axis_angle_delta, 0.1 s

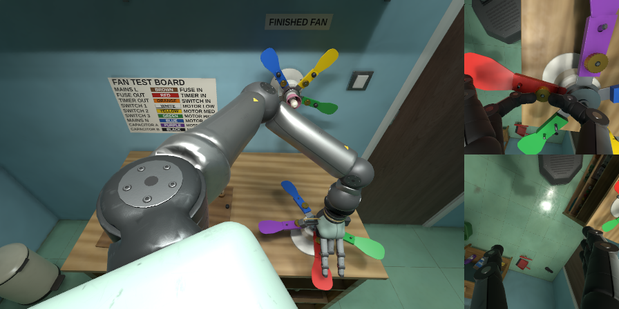R 522 -271 453, 0 0 -100, 0 100 0, 126, tips 0 -75 145, 23 74 147, 0 74 147, -23 74 147. L 487 219 117, -2 -6 -100, 44 89 -6, 16, tips 0 19 129, 23 -103 128, 0 -15 130, -23 -103 128. Base. Head 64 42. Camera 93 74 785, 32 66 -67, 90 -44 0

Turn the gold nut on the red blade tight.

right position: 0.0 0.0 0.0
left position: -0.2 0.3 -0.1; rotation: 0.02 0.01 -1.00 27.5; gripper: 0.1; thumb: 0.0 -1.9 -1.3; index: 0.0 -0.1 0.0; middle: 0.0 2.8 -2.0; ring: 0.0 0.0 0.0
base: 0.0 0.0 0.0
